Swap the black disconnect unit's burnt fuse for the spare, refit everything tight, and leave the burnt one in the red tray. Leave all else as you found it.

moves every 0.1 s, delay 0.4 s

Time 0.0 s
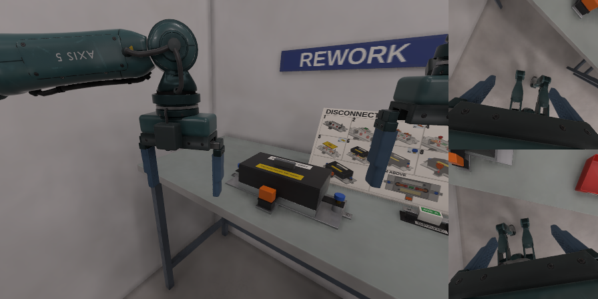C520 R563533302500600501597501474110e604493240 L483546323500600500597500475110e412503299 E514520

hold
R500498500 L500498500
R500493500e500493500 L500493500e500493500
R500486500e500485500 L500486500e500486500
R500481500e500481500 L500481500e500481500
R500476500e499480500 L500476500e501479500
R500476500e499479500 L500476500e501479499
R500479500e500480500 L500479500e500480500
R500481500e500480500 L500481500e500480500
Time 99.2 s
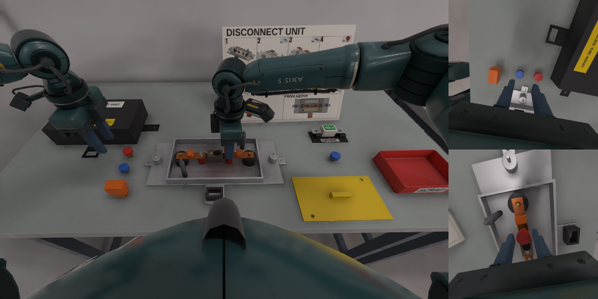C550 R503604335500600500482500402036e572531311 L427590329500600500501500600035e375528274 E500550

R500500500500559500500
R500500500501558500500e497493500
R500500500500559500500
R500500499500559500500
R500500500500558500500
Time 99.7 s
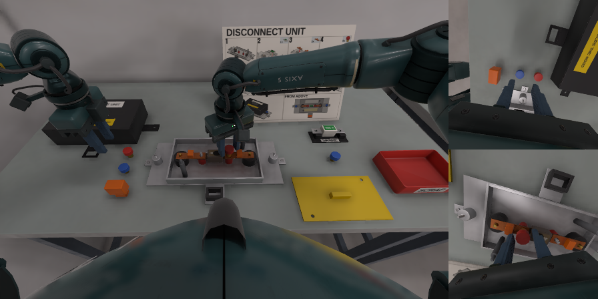C550 R503604335500600500407500462036e572531311 L427590329500600500501500600035e375528274 E500550

R500500500500559500500
R500500500500556500500
R500500500500542500500
R500500500500525500480
R500500500500511500500
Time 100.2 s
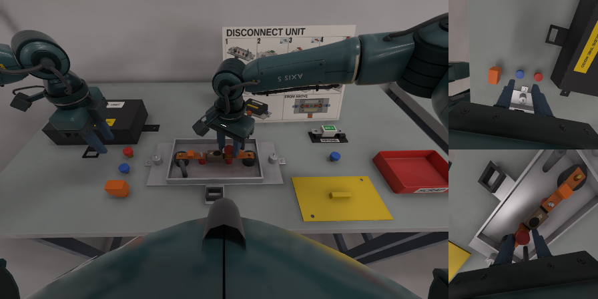C550 R503605335500600500425500566036e571528311 L427590329500600500501500600035e375528274 E500550

R500500500500503500500
hold
R500500501500496500500
R500500501500475500500e499499500
R500500501500453500500
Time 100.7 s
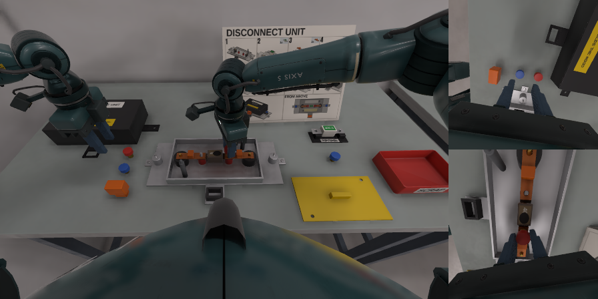C550 R503605335500600500471500596026e571527311 L427590329500600500501500600035e375528274 E500550

R500500501500443500500
R500500501500440500500 L500500500
R500500501500441500500
R500500501500441500500
R500500501500440500500
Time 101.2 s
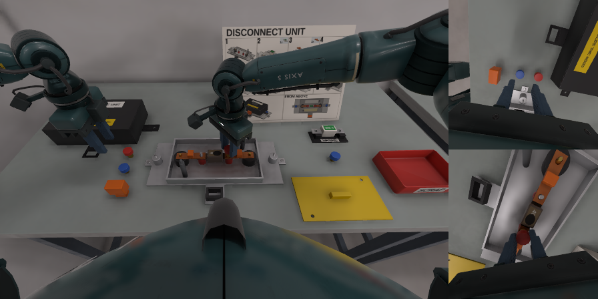C550 R503604335500600500431500572026e571527311 L427590329500600500501500600035e375528274 E500550

R499500501500440500500e500501500
R499500501500441500500
R499500501500441500500
R499500501500440500500
R499500501500440500500
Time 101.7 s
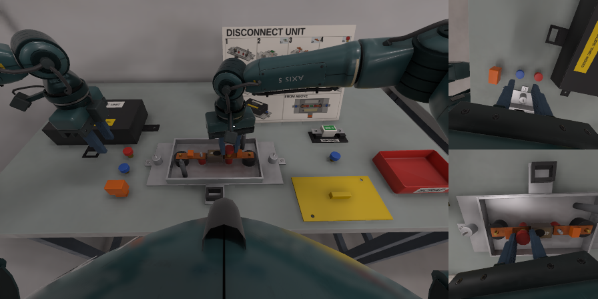C550 R503604335500600500405500470026e572530311 L427590329500600500501500600035e375528274 E500550

R499500501500441500500
R499500501500441500500
R499500501500441500500e500500500
R499500501500441500500
R499500501500441500500
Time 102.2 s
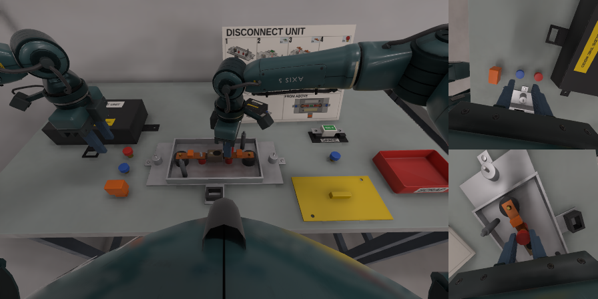C550 R503604335500600500485500401026e572532311 L427590329500600500501500600035e375528274 E500550

R499500500500440500500
R499500500500440500500
R499500500500440500500
R499500501500441500500e499498500
R499500501500444500500
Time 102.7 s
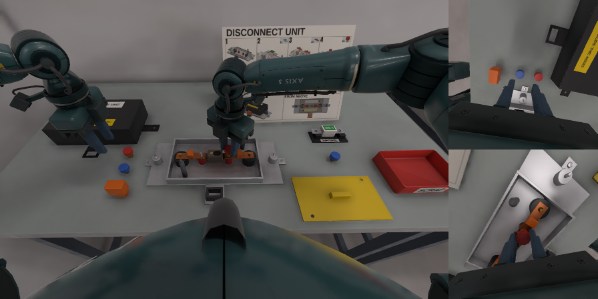C550 R503604335500600500582500442026e573533311 L427590329500600500501500600035e375528274 E500550

R499500501500458500500
R499500500500475500500
R499500500500488500500
hold
hold
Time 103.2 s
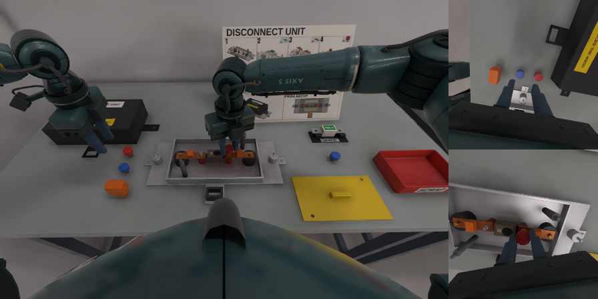C550 R503604335500600500590500544026e573534311 L427590329500600500501500600035e375528274 E500550

R499500501500499500510
hold
R500500500
hold
R501500500500504500500
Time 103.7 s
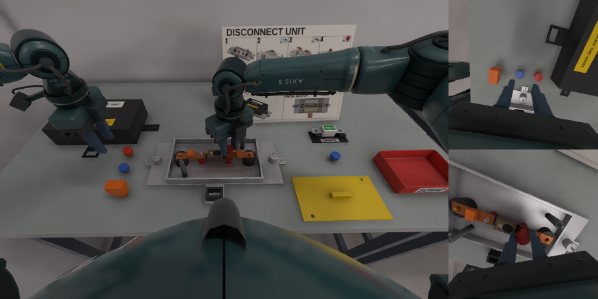C550 R503604335500600500582500557026e573534311 L427590329500600500501500600035e375528274 E500550

R500500500500525500500
R500500500500547500500
R500500500500556500500
R500500500500559500500
R500500500500560500500
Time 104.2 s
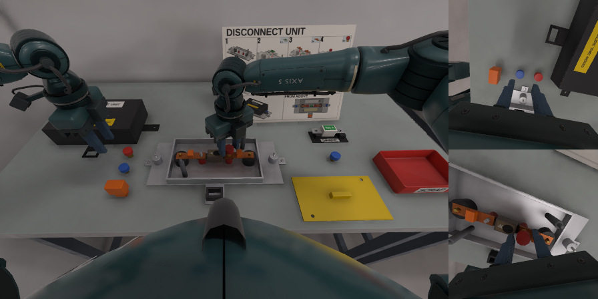C550 R503604335500600500590500544036e573534311 L427590328500600500501500600035e375528274 E500550

R500500500500558500500
R500500500500558500500e499496500
R500500500501559500500
R500500500501558500500
R500500500500559500500
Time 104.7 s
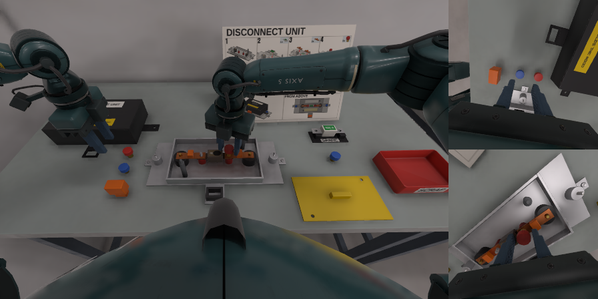C550 R503604335500600500586500449036e573534311 L427590328500600500501500600035e375528274 E500550

R500500500500559500500e498495500
R500500500500559500500
R500500499500559501500
R500500500500559501500
R500500500500558500500
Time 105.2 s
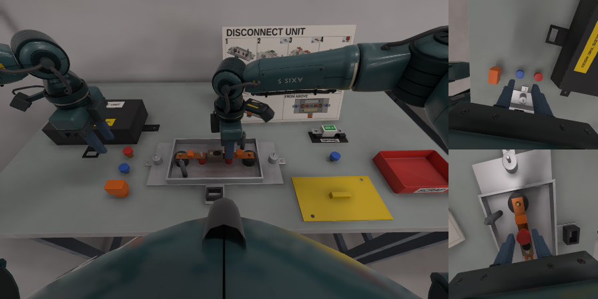C550 R503604335500600500493500400036e572533311 L427590328500600500501500600035e375528274 E500550

R500500500500558500500
R500500500500559500500e497494500
R500500500500559500500
R500500500500558500500
R500500500500559500500
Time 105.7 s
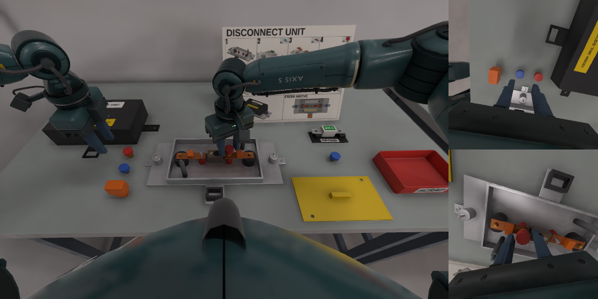C550 R503604335500600500408500462036e572531311 L427590328500600500501500600035e375528274 E500550

R500500500500558500500
R500500500500556500500
R500500500500541500500
R500500500500525500481
R500500500500512500500
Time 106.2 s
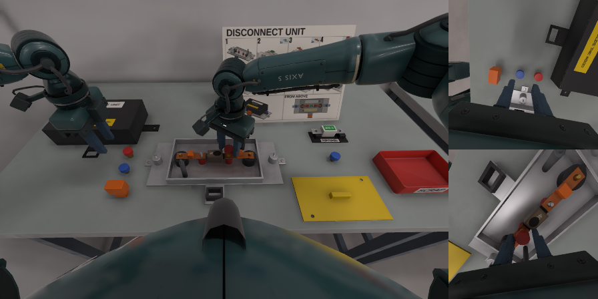C550 R503604335500600501425499566036e571528311 L427590328500600500501500600035e375528274 E500550

hold
hold
R499500500500496500500e498498500
R499500500500475500500e499499500
R499500500500453500500
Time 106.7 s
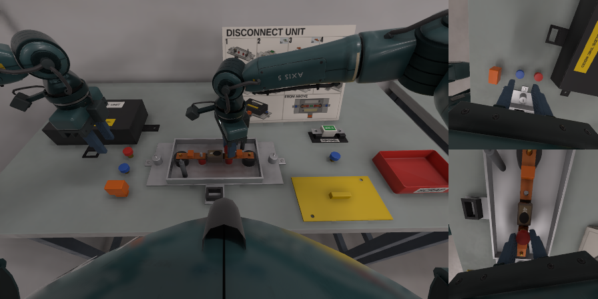C550 R503604335500600500471500596026e571527311 L427590329500600500501500600035e375528274 E500550

R499500500500443500500
R499500500500440500500
R499500500500440500500
R499500500500440500500
R499500500500441500500
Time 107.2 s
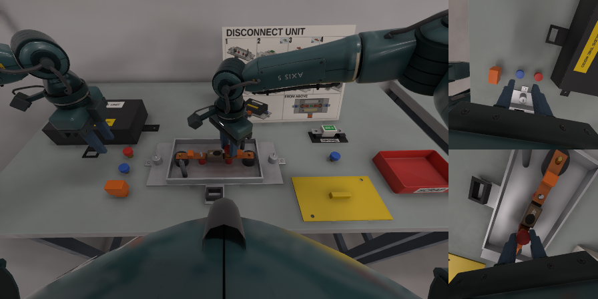C550 R503604335500600501423499564026e571528311 L427590329500600500501500600035e375528274 E500550

R499500500500440500500e500501500
R500500500500441500500
R500500500500441500500
R500500500500442499500
R499500500500441499500
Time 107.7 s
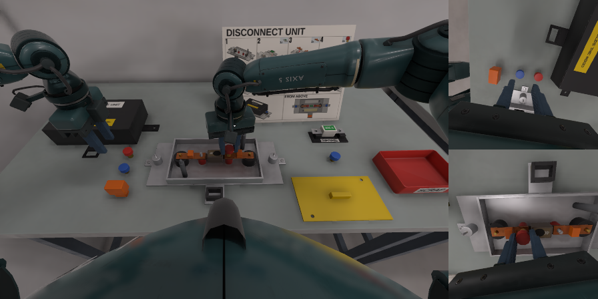C550 R503604335499600501409500459026e572530311 L427590328500600500501500600035e375528274 E500550

R499500501500441500500
R500500501500442500500
R500500501501441500500e500499500
R500500501500441500500
R499500501500441500500
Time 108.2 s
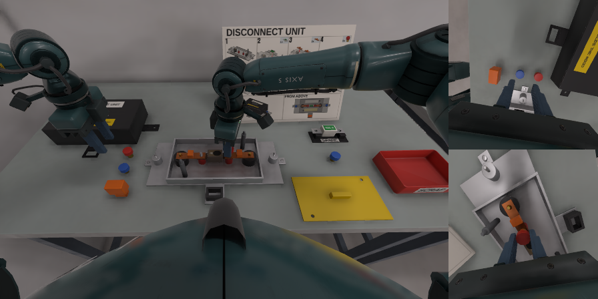C550 R503604335500600500486500401026e572532311 L427590329500600500501500600035e375528274 E500550

R499499501500442500500
R499499501500441500500
R500499501500441500500
R499499501500441500500
R499499501500444500500e500500500
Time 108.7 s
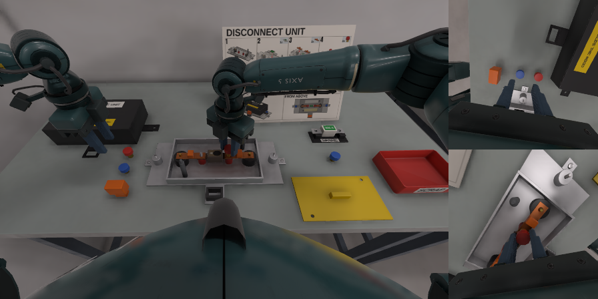C550 R503604335500600500588500452026e573534311 L427590329500600500501500600035e375528274 E500550

R499499501500458500500
R499500501500476500500
R499500501500489500500
hold
hold
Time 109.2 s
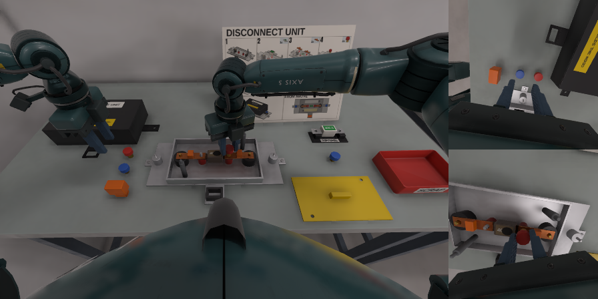C550 R503604335500600500590500544026e573535311 L427590329500600500501500600035e375528274 E500550

R499500501500500500510
hold
hold
hold
R501500499500505500500
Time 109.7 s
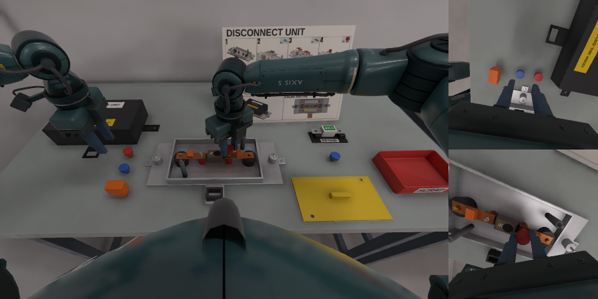C550 R503604335500600500582500558026e573535311 L427590329500600500501500600035e375528274 E500550

R500500500500525500500
R500500500501547500500
R500500500501557500500e499496500
R500500500500559500500
R500500500500558501500
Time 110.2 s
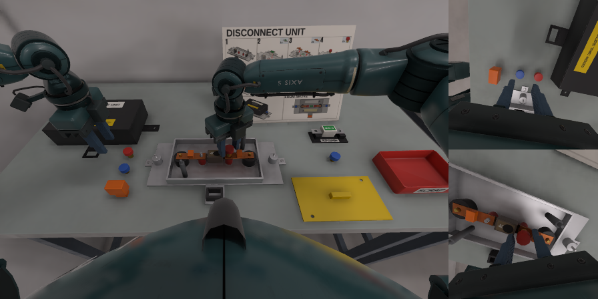C550 R503604335500600500586500551036e573535311 L427590328500600500501500600035e375528274 E500550

R500500500500558501500
R501500500500559500500e499496500
R500500500500559500500
R500499500500559500500
R500500500500559500500
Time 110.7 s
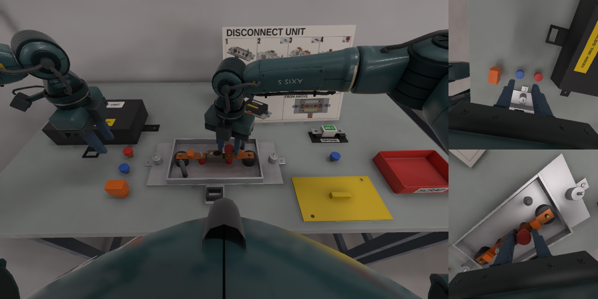C550 R503604335500600501587501450036e573534311 L427590328500600500501500600035e375528274 E500550

R500500500500558500500
R500500500500558501500e498494500
R500500500501559500500
R500500499500558500500
R500500500500558500500
